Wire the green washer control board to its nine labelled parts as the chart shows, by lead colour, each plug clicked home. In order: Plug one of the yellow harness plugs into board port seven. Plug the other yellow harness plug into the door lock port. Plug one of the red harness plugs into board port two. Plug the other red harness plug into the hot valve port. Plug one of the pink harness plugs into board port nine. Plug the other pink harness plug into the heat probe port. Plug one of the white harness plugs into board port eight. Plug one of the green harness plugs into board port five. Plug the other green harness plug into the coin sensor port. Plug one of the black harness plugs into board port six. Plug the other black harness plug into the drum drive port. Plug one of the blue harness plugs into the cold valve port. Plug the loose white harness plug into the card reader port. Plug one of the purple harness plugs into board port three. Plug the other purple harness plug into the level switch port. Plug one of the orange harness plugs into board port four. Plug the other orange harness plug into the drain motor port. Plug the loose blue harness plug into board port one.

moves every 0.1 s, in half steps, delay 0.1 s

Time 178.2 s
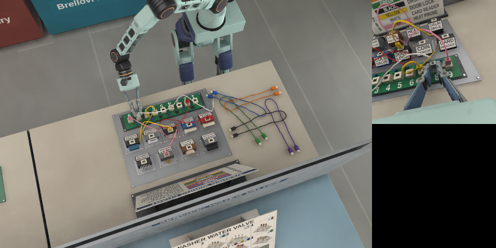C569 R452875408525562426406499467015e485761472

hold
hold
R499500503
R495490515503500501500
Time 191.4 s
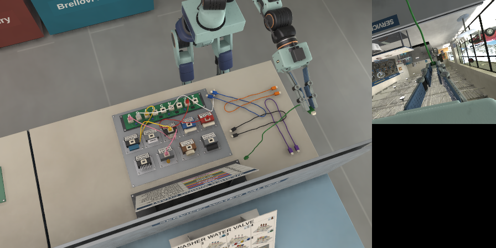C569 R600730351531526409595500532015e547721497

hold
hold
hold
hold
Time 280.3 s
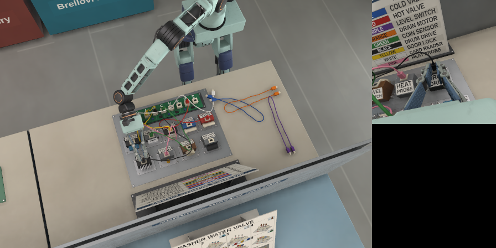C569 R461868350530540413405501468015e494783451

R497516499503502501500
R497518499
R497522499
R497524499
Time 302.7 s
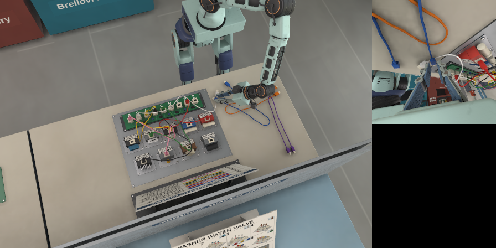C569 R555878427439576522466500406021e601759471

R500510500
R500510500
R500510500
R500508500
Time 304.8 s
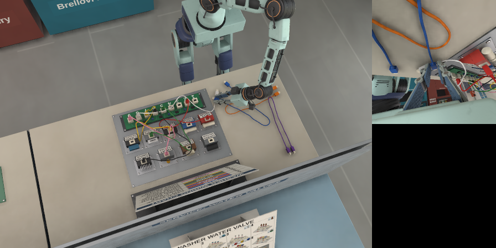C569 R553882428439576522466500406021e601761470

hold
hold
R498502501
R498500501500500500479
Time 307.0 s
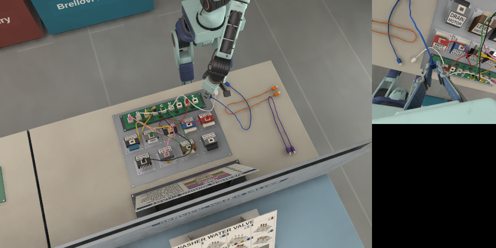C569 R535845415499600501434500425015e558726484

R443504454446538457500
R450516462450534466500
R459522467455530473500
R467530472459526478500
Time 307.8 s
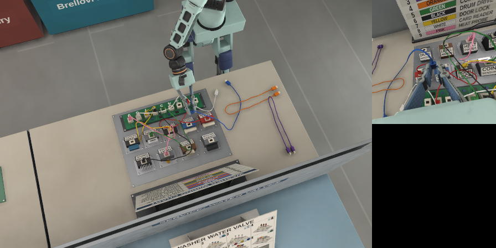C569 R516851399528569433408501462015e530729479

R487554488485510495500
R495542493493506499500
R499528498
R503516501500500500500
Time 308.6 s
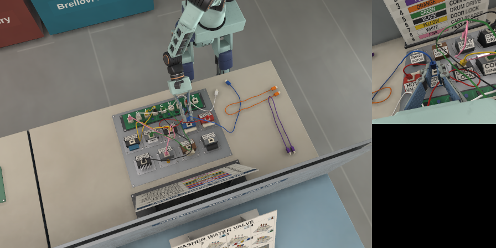C569 R513863397525559423405500469015e523740465

hold
hold
hold
hold
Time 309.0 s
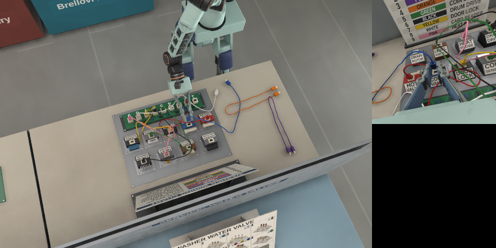C569 R513863397525559423405500469015e524740465

hold
hold
hold
hold
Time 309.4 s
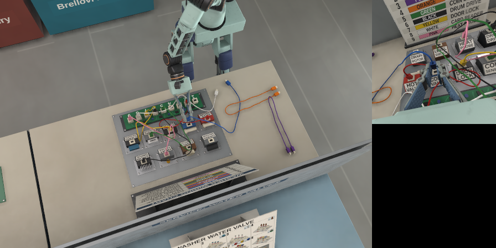C569 R513863397525559423405500469015e524740465

hold
hold
hold
hold
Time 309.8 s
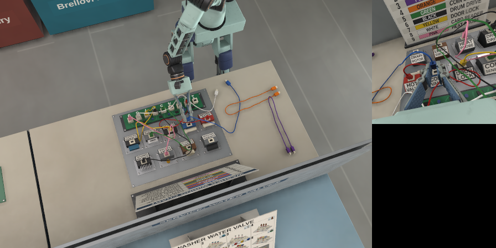C569 R513863397525559423405500469015e524740465

hold
hold
hold
R502504499
R502510499
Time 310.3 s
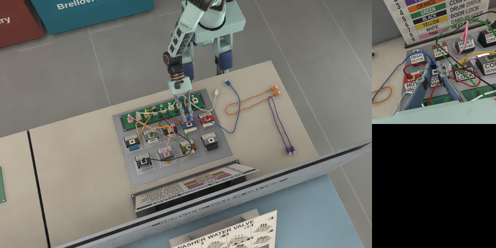C569 R513863397525559423405500469015e524740465

R502512499497500499500
R502510499
R504510499
R504512499
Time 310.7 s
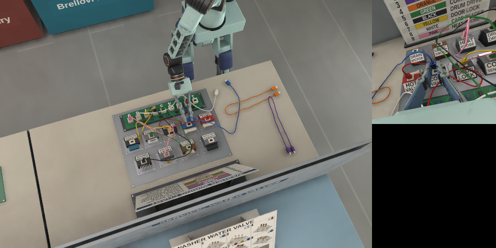C569 R513866397525558422405500469015e523742463

R504512499
R500510500
R499510503
R500510504
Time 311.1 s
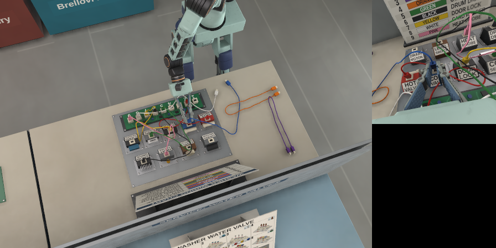C569 R514868396525558422405500469015e522744461

R503508501
R503508501
R500506500
R498504501499500498500
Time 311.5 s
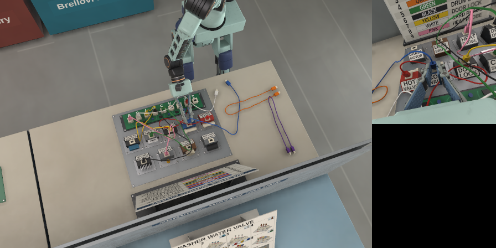C569 R514870397525558422405500469015e522746460

R497502497
R499502496
R502502495
hold
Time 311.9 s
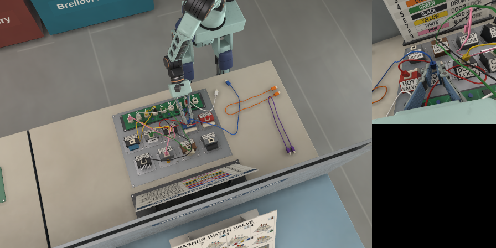C569 R514871397526557422405501469015e521747459

R503502501
hold
R501502502
R498502501
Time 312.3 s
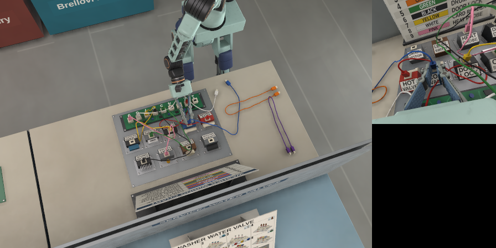C569 R514871396526557422405501469015e521747459

R497502497
R498502494
R502504495
R504504499
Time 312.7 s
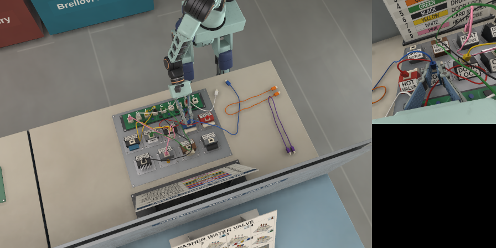C569 R514871396526557422405501469015e521747458

R504504500
R503504501
R501506502
R499508503
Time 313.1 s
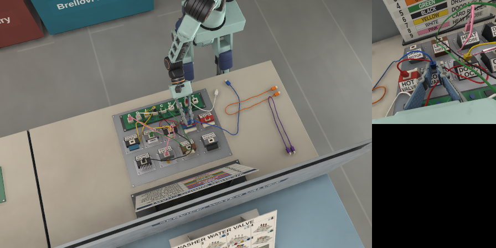C569 R514872396526557422405501469015e521748458

R497510503
R499512503
R499512503
R499514503
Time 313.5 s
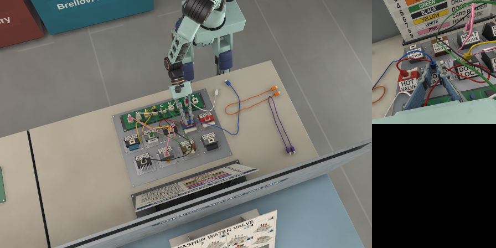C569 R514873396526556422405501469015e520749457

R499516503503500501500
R499520503
R499522503
R499526503
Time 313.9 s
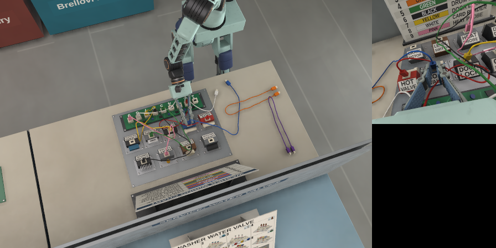C569 R514873396526555421405500469015e520750456

R499502498500500500500
R499502498504500500500
hold
hold
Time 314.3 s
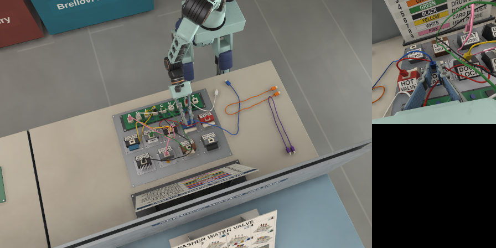C569 R514873396526555421405500468015e520750457

hold
hold
R498504501503500501500
R499502503
R499502503503500501510
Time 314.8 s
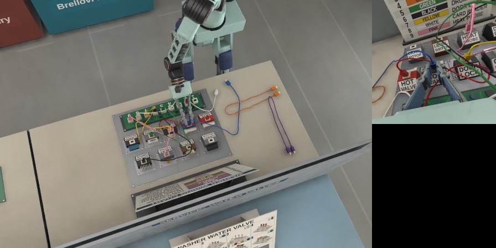C569 R514873396526556421405500468015e520749457

R499502503503502501505
hold
hold
hold
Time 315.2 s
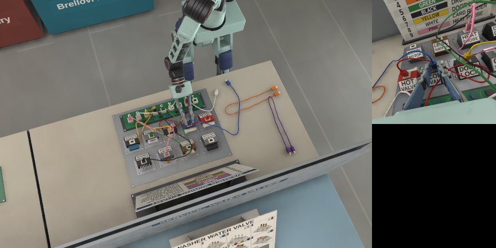C569 R514873396526557422405500469020e521749457

R498496501
R498490501
R497488499
hold
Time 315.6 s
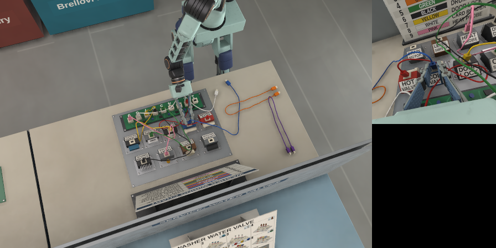C569 R514871396525557422405500469020e521747458

R500500500
hold
R500500500500500500480
hold
hold
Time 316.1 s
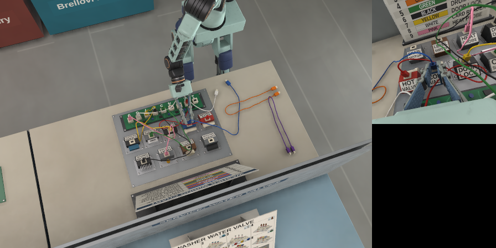C569 R514871396525557422405500469016e521747459

R500500500
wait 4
R500502500
R500504500
R500508500
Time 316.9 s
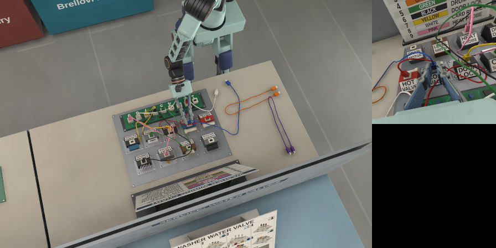C569 R514871396525557422405500469015e521747459

R500510500
R500512500
R500516500
R500518500
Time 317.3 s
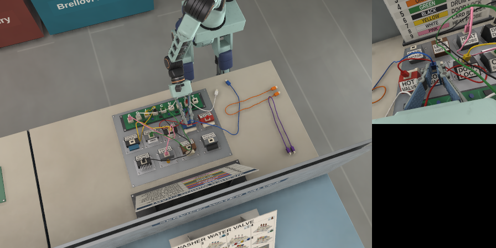C569 R514871396526556421405500469015e521748458

R500520500
R500522500
R500524500
R500526500
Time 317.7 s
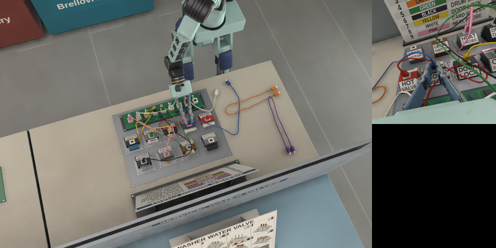C569 R514872396526555421405500469015e520749457

R500524500
R499502498502500499500
hold
hold
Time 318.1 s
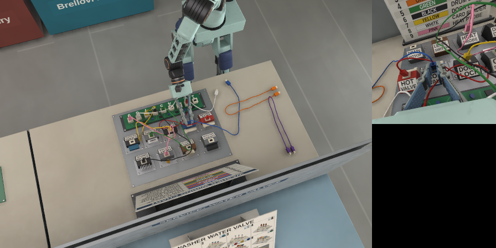C569 R514873396526555421405500469015e520749457

hold
hold
hold
R500502500503500501510
R500502500503500501509
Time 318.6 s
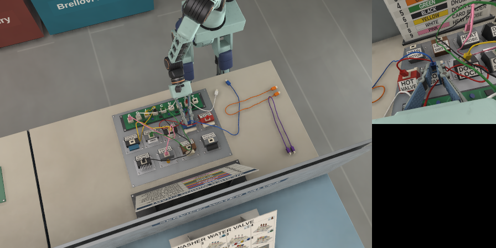C569 R514873396526556421405500469015e520749457

R500502500502500499500
hold
R497496508
R492484523
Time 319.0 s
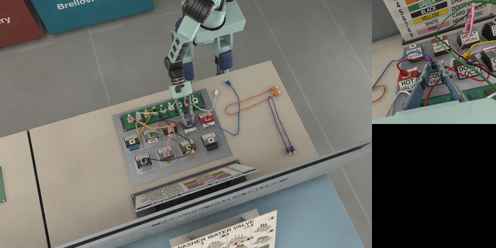C569 R514873397526557422405500469024e521748458

R492464533503500501500
R497438536507500501500
R506426530517502504500
R517426526531504507500
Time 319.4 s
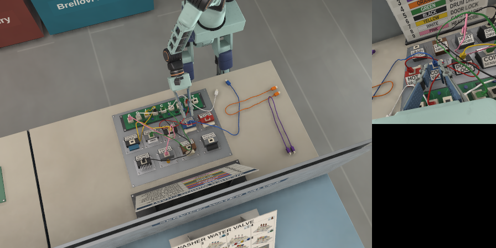C569 R513863403525560424405500469024e522740465

R523440521540504510500
R522454517541506512500
R515466511535506512500
R511476506530504510500
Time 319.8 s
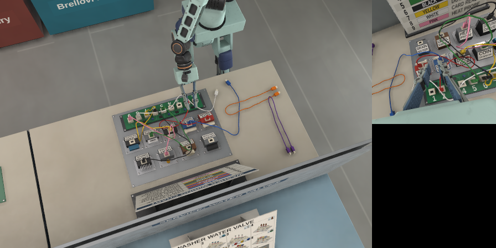C569 R517851408517580443404501473024e535724488

R513482506526504507500
R516486507526504507500
R518486508528504506500
R520486512533506506500
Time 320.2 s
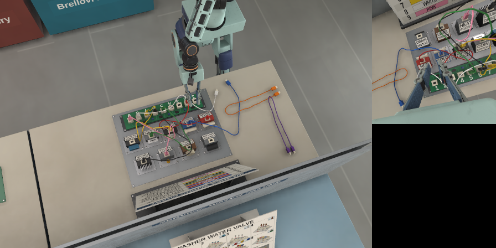C569 R520847409510591459403500476024e541721493

R526486516542506509500
R537486522558508511500
R544488530574512514500
R548496535581514515500
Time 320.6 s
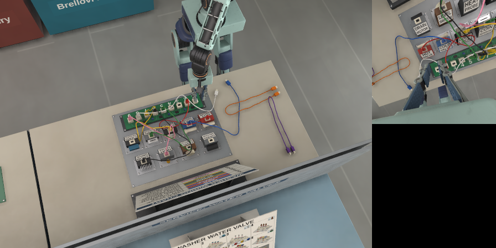C569 R527843413502600493402501482024e551724488

R555508541584512512500
R564524548585512507500
R567546555575512505500
R567570561548508502500
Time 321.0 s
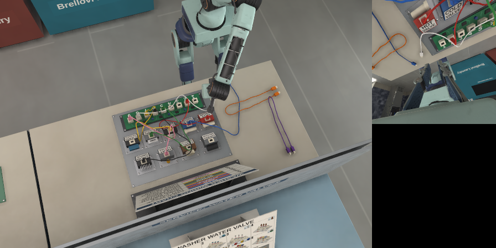C569 R539846422495586551400499492024e564741464

R560584560525504499500
R544586545
R526582526
R514570514
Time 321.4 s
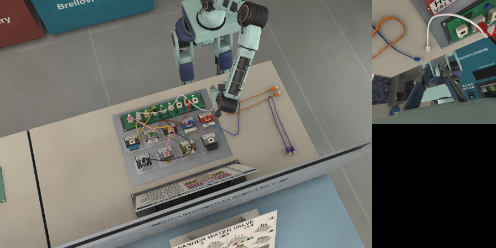C569 R549864433496575565400500494024e572755454

R507552508
R503536503
R501522502
hold
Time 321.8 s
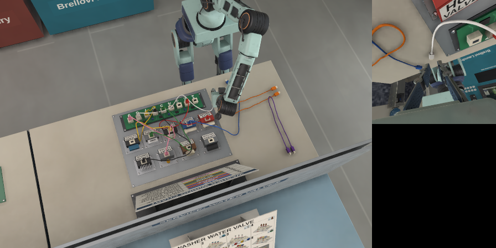C569 R551874435496576565400500494024e574761451

hold
hold
R502478499
R504454500500496500500
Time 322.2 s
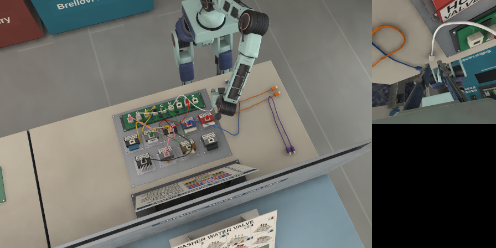C569 R551874435497576565400500494024e574761450

R510436503497478499500
R519428503496458500500
R526430507491436499500
R530440510490420496500
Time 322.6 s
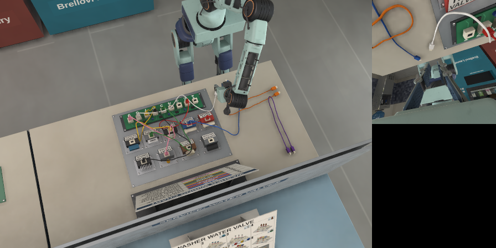C569 R554860435483578560404500473024e576752458

R530454510491414493500
R530462510493414492500
R528468510493416492500
R527472513494414490500
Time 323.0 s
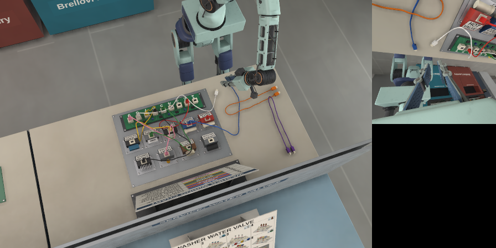C569 R561850437456583534439501420024e582738478

R524476512496414489500
R524478512497416488500
R523482510499416487500
R522484511501414487500
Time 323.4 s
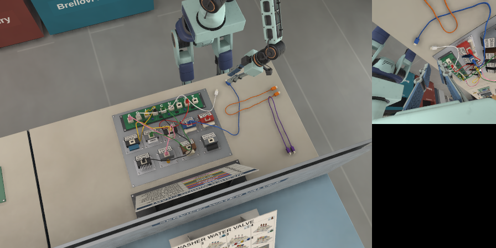C569 R566845440453588501500501400024e574725497

R521486509504416488500
R520488507506416489500
R520490507506414489500
R517492506509416490500
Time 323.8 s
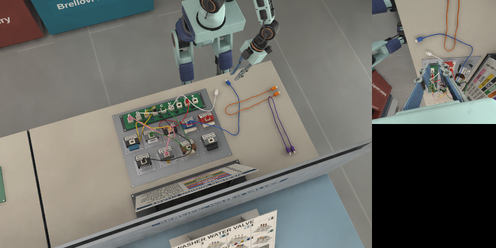C569 R571842442468592477560501420024e558718510

R517494506510418492500
R519496503510420494500
R518496502511424496500
R518496502511428496500
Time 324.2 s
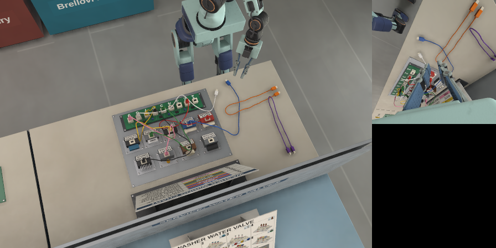C569 R575841443490595471595501470024e545716518

R517498500510430498500
R517500500508432499500
R517500500509432501500
R517500500510432503500
